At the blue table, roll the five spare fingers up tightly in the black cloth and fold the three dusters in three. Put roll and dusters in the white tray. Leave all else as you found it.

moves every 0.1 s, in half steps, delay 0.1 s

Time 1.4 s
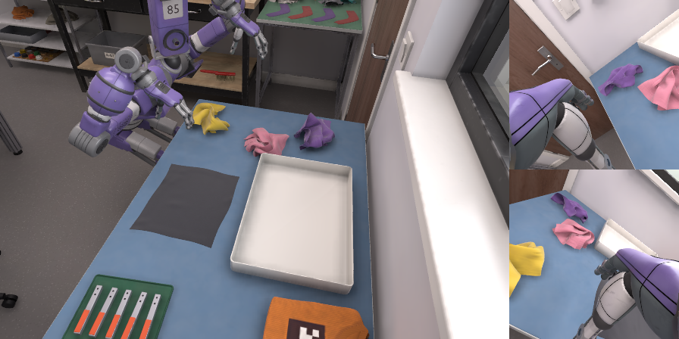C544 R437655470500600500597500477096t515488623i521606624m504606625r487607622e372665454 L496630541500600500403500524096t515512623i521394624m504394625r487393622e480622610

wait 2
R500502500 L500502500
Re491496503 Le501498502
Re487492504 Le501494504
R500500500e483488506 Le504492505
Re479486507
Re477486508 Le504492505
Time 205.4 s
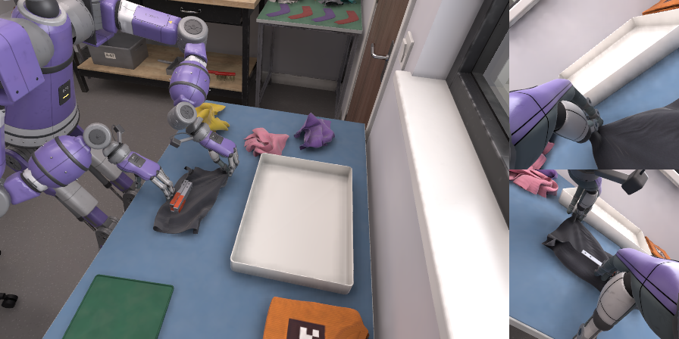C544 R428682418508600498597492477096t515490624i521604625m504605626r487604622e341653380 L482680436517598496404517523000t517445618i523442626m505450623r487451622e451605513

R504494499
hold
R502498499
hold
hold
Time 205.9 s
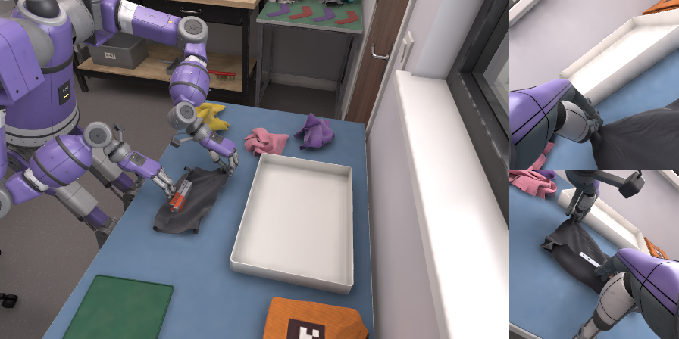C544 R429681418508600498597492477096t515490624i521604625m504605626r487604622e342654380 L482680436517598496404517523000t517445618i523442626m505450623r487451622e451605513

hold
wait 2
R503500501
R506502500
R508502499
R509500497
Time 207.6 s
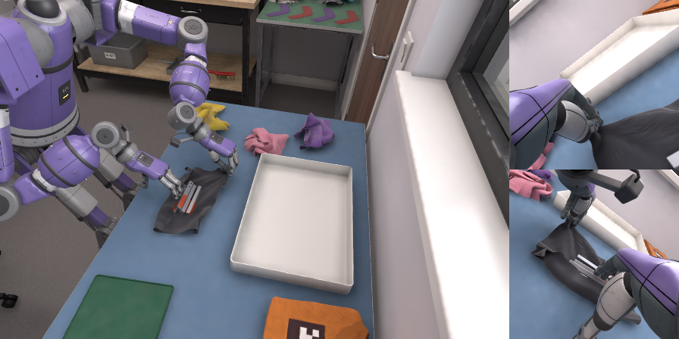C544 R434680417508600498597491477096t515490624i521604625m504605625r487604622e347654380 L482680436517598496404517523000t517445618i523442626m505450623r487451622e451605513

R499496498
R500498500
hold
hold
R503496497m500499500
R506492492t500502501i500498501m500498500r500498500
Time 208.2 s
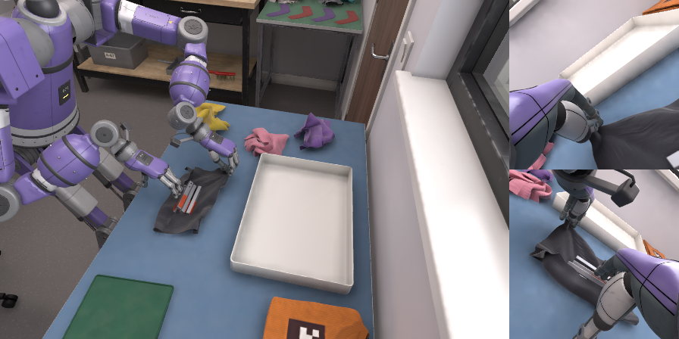C544 R434679416508600498597492477096t515490624i521604625m504605626r487604622e348654380 L482680436517598496404517523000t517445618i523442626m505450623r487451622e451605513

R511484484501502502500
R518478477t500504501e523490482
R523474469501500504500t500504501i500498500r500498500
R526476464501500504500t500513503i500493502m500496500r500496500
R529482461t500503500i500497500
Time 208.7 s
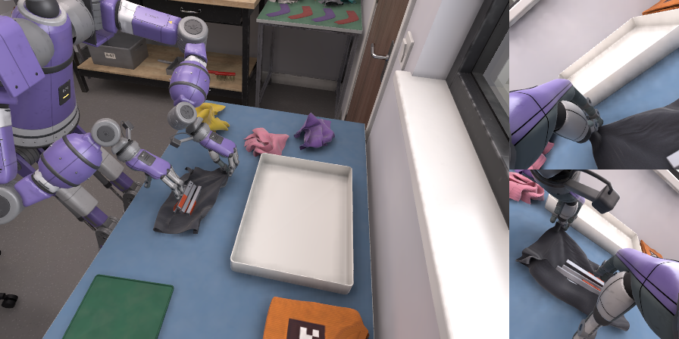C544 R438674412507600498597493476094t515493625i521601626m504603626r487602622e352652376 L482680436517598496404517523000t517445618i523442626m505450623r487451622e451605513

R529488461501500502500i500497499m500496500r500496500
R529492461501500504500i500502499m500496500r500497500
R529494461t500500499i500501499m500496500r500496500
R531494460501500502500t500503499i500498499m500496499r500496500
R529496461t500504500i500495500m500496500r500496500
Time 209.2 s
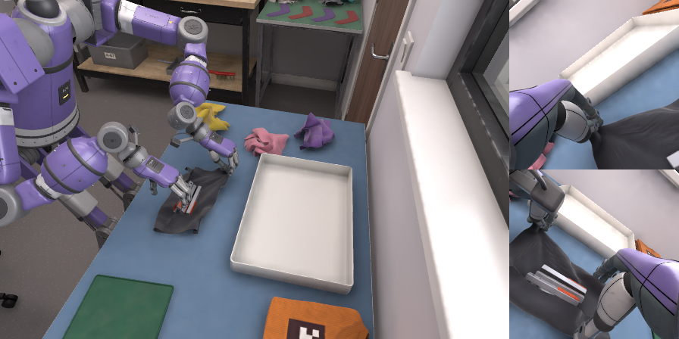C544 R446671401504600499597496476085t515497625i521598626m504596626r487596622e358649372 L482680436517598496404517523000t517445618i523442626m505450623r487451622e451605513

R531496460501500502500t500505500m500495500r500496500
R531496460t500505500i500496500m500495500r500495500
R532496458499500503500t500505500m500495500
R532496458t500504500m500495500r500495500
R532498458501500502500t500504500i500497500m500496500
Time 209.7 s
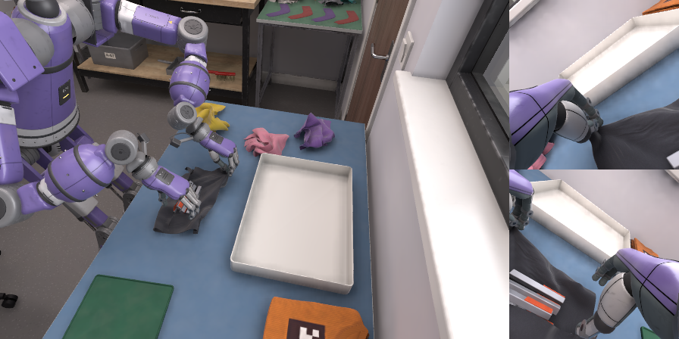C544 R454670390502600500597498476070t515505624i521591626m504589625r487589622e363645368 L482680436517598496404517523000t517445618i523442626m505450623r487451622e451605513

R532498458t500504500i500496500m499495500r500495500
R531498460t500504500r500497500
R527500466t500504500i500496500m500497500r500497500
R518500477
R510500486i500496500
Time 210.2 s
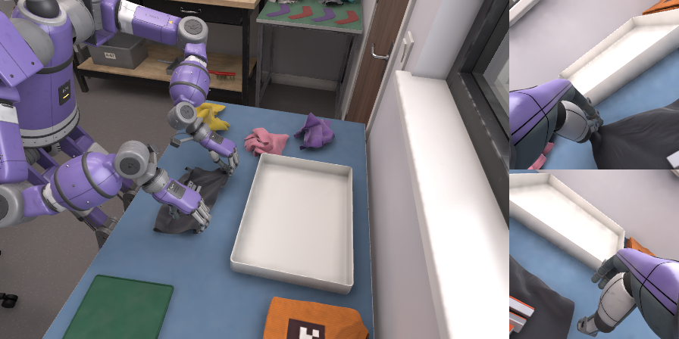C544 R462670379500600500597500476059t515510624i521586626m504583625r487583622e368642366 L482680436517598496404517523000t517445618i523442626m505450623r487451622e451605513

R506500494t500504500i500499500m500498500
Rt501511499i500495499m500496499
R500500500t500501500i500499500m500499500
Rt500496500m500502500
hold
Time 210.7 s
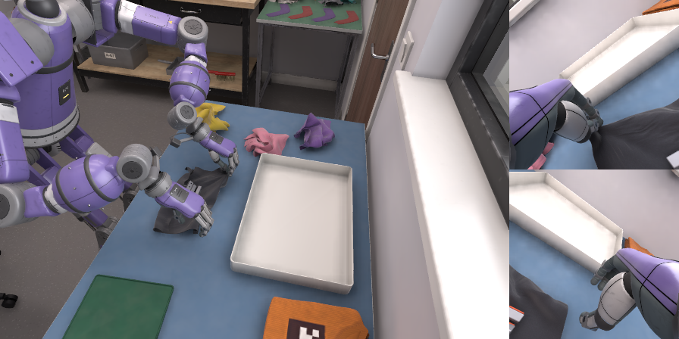C544 R463670377501600500597499476047t516518624i521581625m504579625r487582622e369642366 L482680436517598496404517523000t517445618i523442626m505450623r487451622e451605513

hold
L503502501501500502500
L503508503501500504500
L505510503502500506500
L505512503502500506500
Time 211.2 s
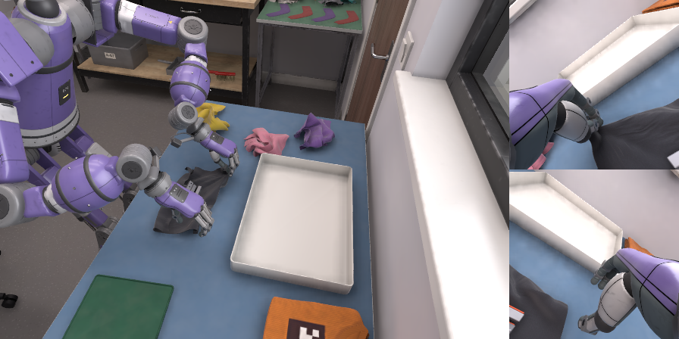C544 R463670377501600500597499476055t515512624i521582626m504582625r487582622e369642366 L482681436516599497404516523000t517445618i523442626m505450623r487451622e451605513

L505512503500500506500
L505512503500502506500
L505510503502502506500
L505508503501500504500
L503506501
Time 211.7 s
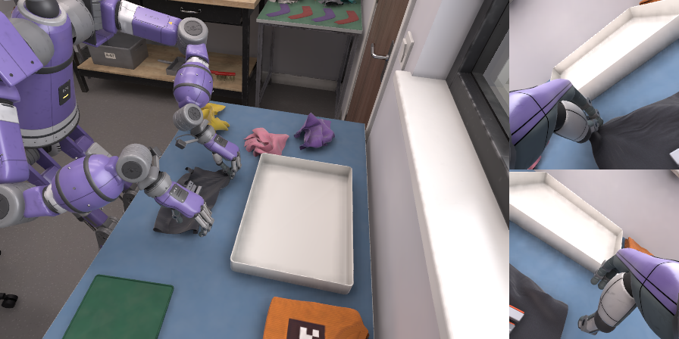C544 R463670377501600500597499476055t515512624i521582626m504582625r487582622e369642366 L483684437510599498403510524000t517445618i523442626m505450623r487451622e451606513

L501504502501500502500
hold
hold
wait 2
Lt502484490i496523490m499504497r500498500
Lt500501499i497510495m499495500r500491500
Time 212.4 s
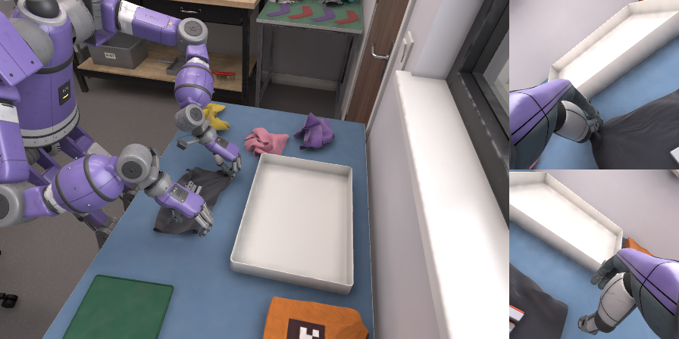C544 R463670377501600500597499476055t515512624i521582626m504582625r487582622e369642366 L483685437508600498403509524000t517445618i523442626m505450623r487451622e451606513

Lt498524505i499494499m499483502r499479501
Lt499530506i500487499m500477503r500478501
Lt498531506i500487500m500482502r501487499
Lt499516502i499491500r501495499
Lm500498500
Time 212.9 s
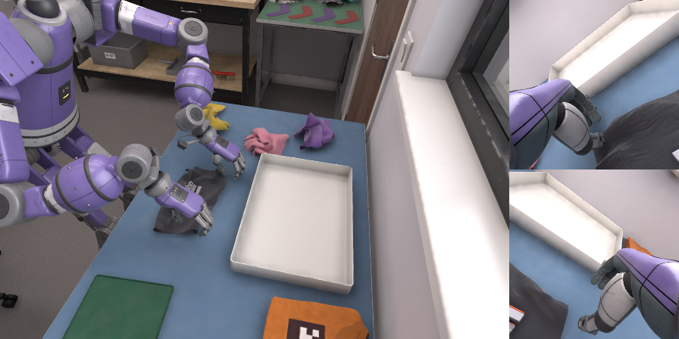C544 R463670377501600500597499476055t515512624i521582626m504582625r487582622e369642366 L483685437508600498403509524026t515472624i523432625m504430625r487428622e451606513

Lt500501500i499499500
hold
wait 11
R497502503501500502500 L500494500t500501500i500499500
R493502504t500499500m500501500r500501500 L500486500t500503500i500497500m500498500r500497500
R488504508500498500500 L500472500499502503500m500497500e506474504
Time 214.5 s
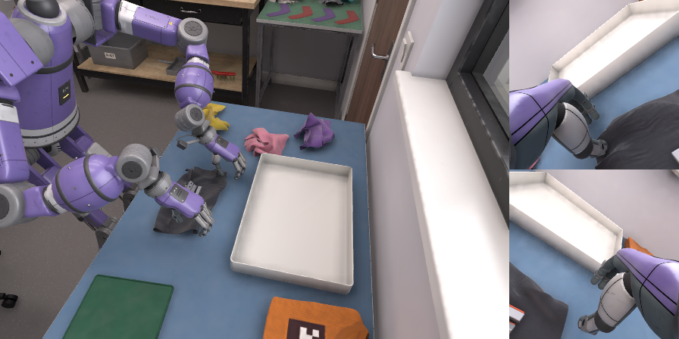C544 R463670378500600500597500476055t515512624i521582626m504582625r487582622e369642366 L483685437508600498403509524035t515478625i521428625m504428625r488427622e451606513

R481508513500494500500t500498500i500501500 L496462501499506504500
R476508516500492500500r500501500 L494462502501506504500t500503500i500497500m500497500r500497500
R474510517501494502500i500502500m500501500r500501500 L490472501501506504500i500498500
R474510517501494502500t500499500i500501500r500501500 L488482502501508504500t500504500i500496500m500497500r500497500
R474510517500492500500t500499500i500501500m500501500r500501500 L484496501501508504500t500502500i500498500
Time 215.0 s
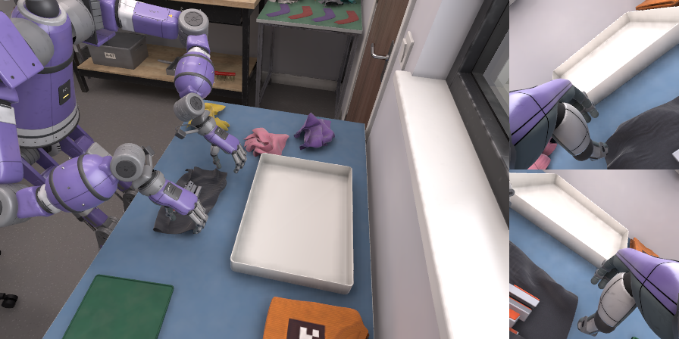C544 R458671381500600500598500481058t515510624i521583626m504583625r487584622e364642366 L482676438506600498404506528044t515483624i521424625m504424625r487423622e452600515

R474508517500492500500t500499500m500501500r500501500 L479502501501506504500t500504500i500497500m500496500r500497500
R474510517500492500500t500499500i500501500m500501500r500502500 L475502500501506504500t500502500m500498500
R476510516500492500500t500499500r500501500 L471500501501508502500t500504500i500497500m500497500r500496500
R476508516500492500500t500499500i500501500m500501500r500501500 L466502501501508502500t501502500r500498500
R474508517500492500500t500499500 L460502501501508502500t501503500i500497500m500497500r500497500e501496502
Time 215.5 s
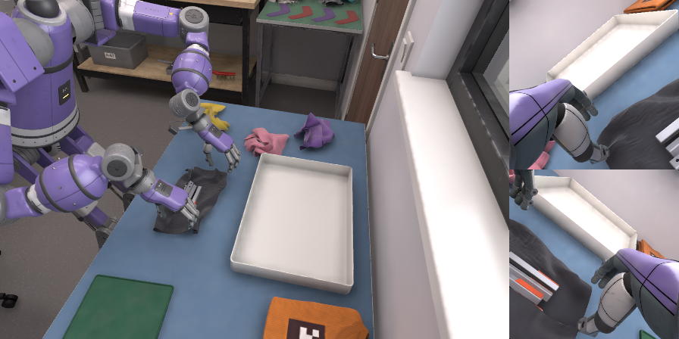C544 R451674386500600500599500488060t515509624i521584626m504584625r487585622e358642365 L476676438503600499406503535052t514487625i521420625m504420625r487419622e452599517

R474510517500492500500t500499500i500501500m500501500r500501500 L455502498501508502500
R474508517500492500500t500499500 L451502497501508502500t500503500i500497500m500497500r500497500
R474508517501492502500t500499500m500501500 L447504499501508504500
R476508516501492502500 L442504498501508502500t500502500i500498500m500498500r500498500
R478508516500492500500 L439506499501508502500t500502500i500498500m500498500r500498500e499506492
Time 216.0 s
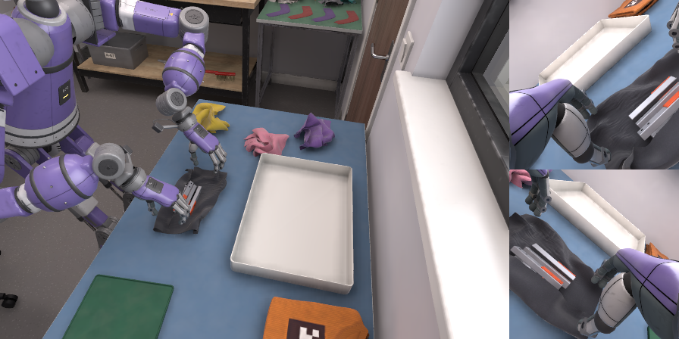C544 R444676390500600500600500495062t515508624i521585626m504585625r487586622e352642364 L464676438501600499409501541060t515491625i521416625m504416625r487415622e452600518

R478508516500492500500 L442506498501508502500e499504490
R481506513500494500500 L449504498500508500500e499506490
R486504509500496500500 L461504498
R493502504 L477504499501502502500
R499500503500498500500 L489502499501502502500
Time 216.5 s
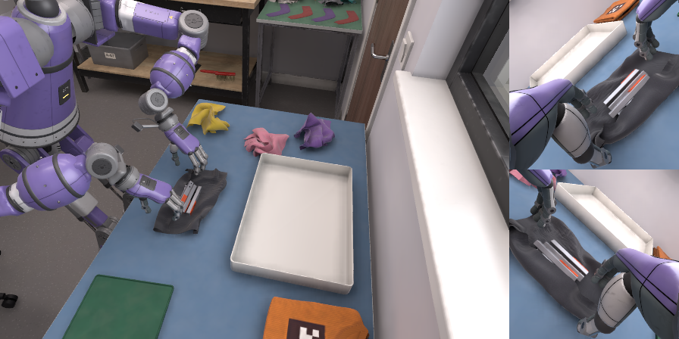C544 R439678394500600500600500501063t515508624i521585626m504586625r487586622e347641363 L450678437501600499412501547063t515492625i521414625m504414625r487413622e452602516

hold
R500500500
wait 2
R500502500 L502502499
R502506499 L504504499
R502510499 L504508499
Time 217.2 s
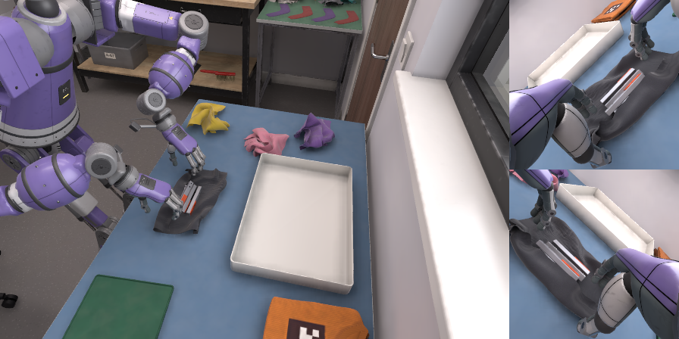C544 R439678394500600500600500502063t515508624i521585626m504586625r487586622e347641363 L448678437500600499412500548063t515492625i521414625m504414625r487413622e452602516

R501512497 L506512500
R501514497 L508516499
R502516499 L506518500
R500520500 L502520499
R498520501 L500520500
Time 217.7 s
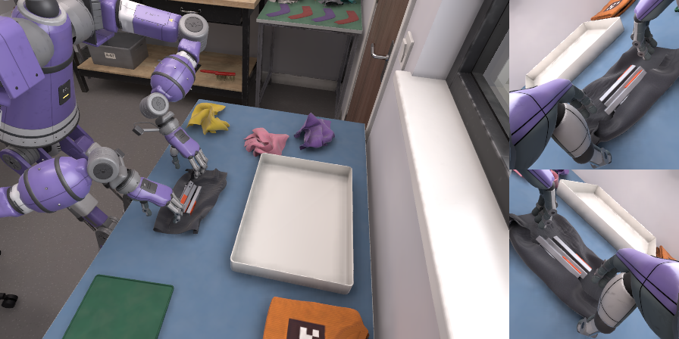C544 R439681394500600500600500502063t515508624i521585626m504586625r487586622e346642364 L450682437500600499412500548063t515492625i521414625m504414625r487413622e451604516

R496518501 L498518501
R492516503 L494514500
R491510503 L488510502
R489502504 L484504503e501500496
R484500503 L483500506
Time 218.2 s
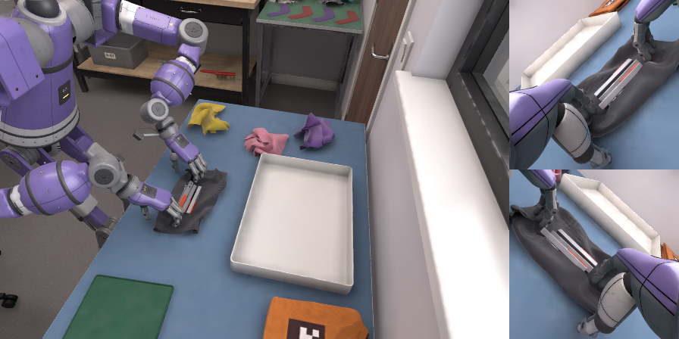C544 R438686394500600500600500502063t515508624i521585626m504586625r487586622e344643365 L449686437500600499412500548063t515492625i521414625m504414625r487413622e451608515

R480500504 L480500504
R480500504 L478500505
R480500504 L478500505
R480500504 L481500506
R480500504 L481500506
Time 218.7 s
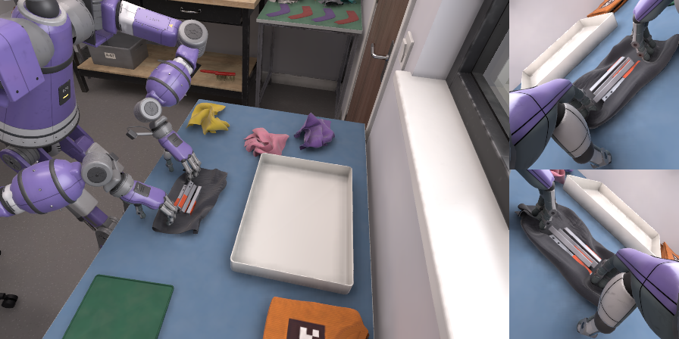C544 R433686396500600500600500502063t515508624i521585626m504586625r487586622e340641365 L443686439500600499412500548064t515492625i521414625m504414625r487413622e450608515

R480500504e487488492 L481500506
R480500503 L479500507
R480500503 L481500506
R480500504 L481500506e500500494
R480500504 L481500506
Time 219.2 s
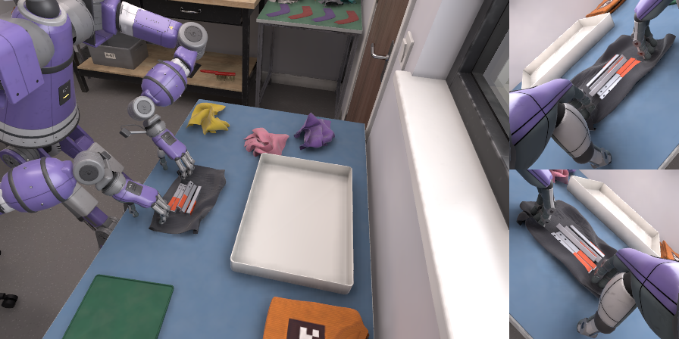C544 R428686396500600500600500502063t515508624i521585626m504586625r487586622e336639363 L438686440500600499412500548064t515492625i521413625m504414625r487413622e450610515

R482500502 L481500506
R480500503 L481502506
R480500503 L481502506
R480502504 L482500508m500502500
R482502504 L482500508
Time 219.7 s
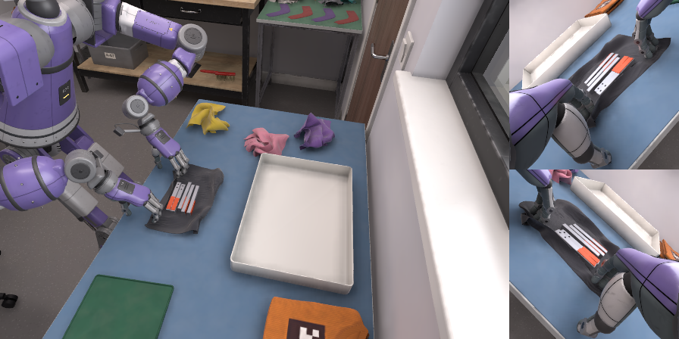C544 R423686397500600500600500502063t515508624i521585626m504586625r487586622e331636363 L433686442500600499412500548064t515492625i521413625m504413625r487413622e450612515

R480500503 L481500506m500501500
R480500503 L481500506
R480502503 L479500507
R482500502 L480502509e498502494
R482500502 L484502508r500501500
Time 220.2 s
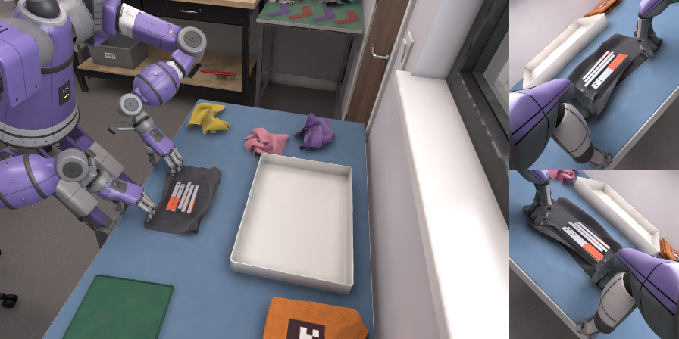C544 R417686398500600500600500502063t515508624i521586626m504586625r487587622e326634363 L428686444500600499412500548064t515493625i521414625m504413625r487412622e449614515

R484500501 L487500506
R490500501 L489500504r500502499
R494500502 L492500503m500503500
R498500501 L496502501
hold
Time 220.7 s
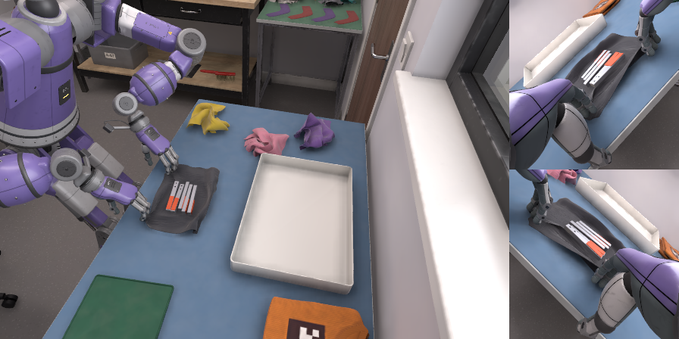C544 R414686399500600500600500502063t515508624i521586626m504586625r487587622e323632362 L425686445500600499412500548065t515493625i521414625m504412626r487414621e448614514

Lm500504499r500499501
Lm500505499
hold
hold
Lm500505500
hold
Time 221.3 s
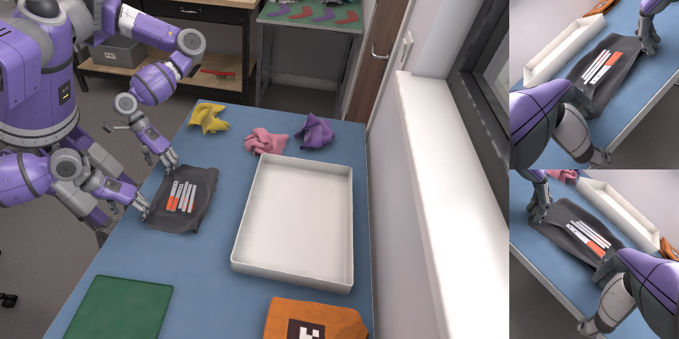C544 R414686399500600500600500502063t515508624i521586626m504586625r487587622e323632362 L425686445500600499412500548065t515493625i521414625m504412625r488414622e448614514

R500496500 L501496502
R499488498 L501488502m500506499
R501480496 L502480499
R502472493 L506474498
R503470491 L512474498500502500500m500503500
R507476489 L516480497500504500500m500500501
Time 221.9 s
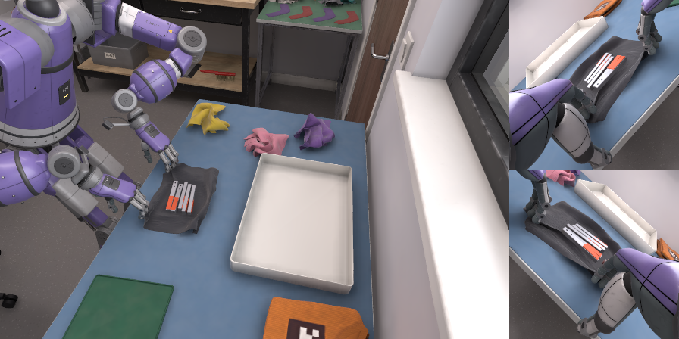C544 R414682398500600500600500502063t515508624i521586626m504586625r487587622e324630360 L425682445500600499412500548062t515493625i521414625m504417625r488413622e449613514

R510484486500502500500 L518490496500510500500m500497501
R512488485 L522496497499514503500m500496500e506472519
R515490487500502500500m500499500r500499500 L523496499499520503500e507466527
R516492486500504500500 L523496499497524503500e506468530
R516494486t500502500r500499500 L525496498497526505500
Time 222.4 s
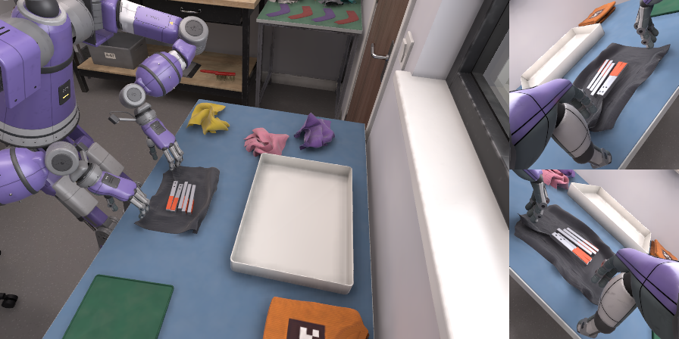C544 R417677394500600500600500501063t515508624i521586626m504586625r487586622e326627358 L430679445499600499418499557064t515493625i521414625m504414625r488413622e451606519

R516494486500502500500t500508500i500497500m500499500 L525498498497528505500
R519492487500504500500t500501500i500501500m500500501r500499500 L523498499497530505500
R519494487t500506500i500497500m500497500 L521500499497530505500
R519496487502504499500t500498500i500499500m500498500r500499500 L518498498497530505500
R519496487t500498500m500499500 L516498499499530504500e503462508
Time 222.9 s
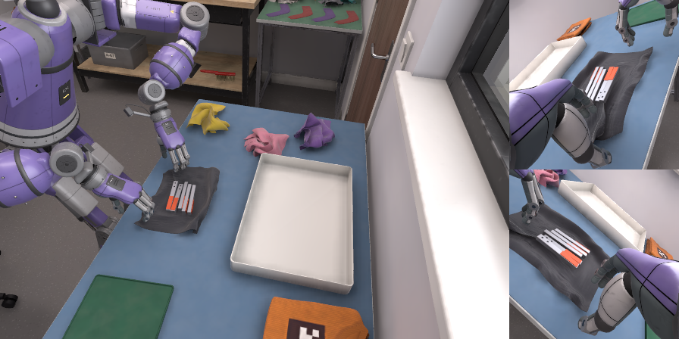C544 R421676391500600500600500498058t515512624i521585626m504585626r487585622e330628356 L436679444494600498436498577064t515493625i521414625m504414625r488413622e452598527

R519496487500502500500r500499500 L515498499499528504500e503460501
R517496488500502500500 L510498499497526505500
R517496488500504500500i500499500m500499500r500499500 L508500497497526505500
R515496489 L506502498499524504500
R515496489500502500500t500501500 L504502499499524504500
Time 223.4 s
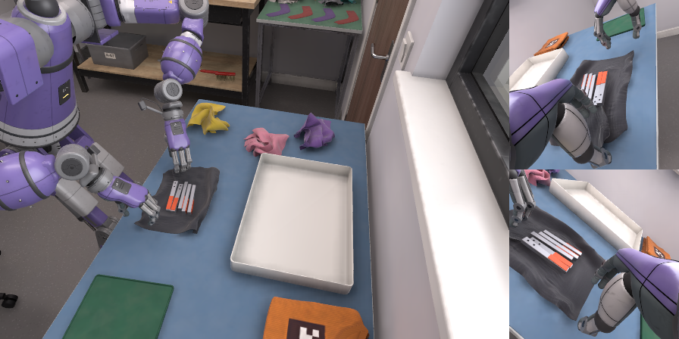C544 R426674387500600501600500495058t515510624i521583626m504584625r487584622e334628356 L440678444489599499458497591064t515493625i521414625m504414625r488413622e452589528

R516496486500502500500 L503502497499524504500
R517496488500502500500r500499500 L503504497501524504500
R515496489500502500500 L503506497501522504500
R515496489500502500500 L503506497499522504500
R515496489500502500500 L503506497499524504500
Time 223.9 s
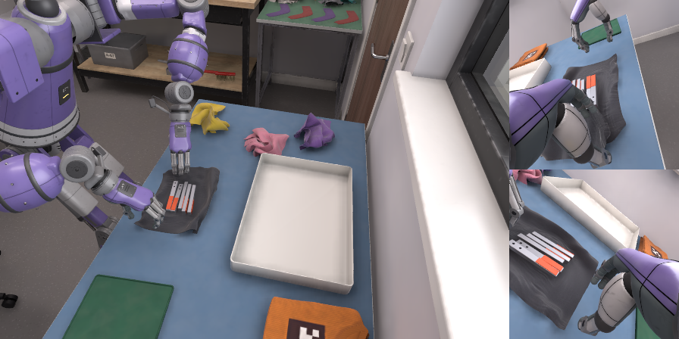C544 R431673384499600501600501493057t515511624i521583626m504583625r488583622e337629356 L440679443486599502479495598064t515493625i521414625m504414625r488413622e453580520

R514496491 L503504497501518504500
R507498496500502500500 L501502497501508502500
Le501504502
Le502514512
R500500500 Le502512518
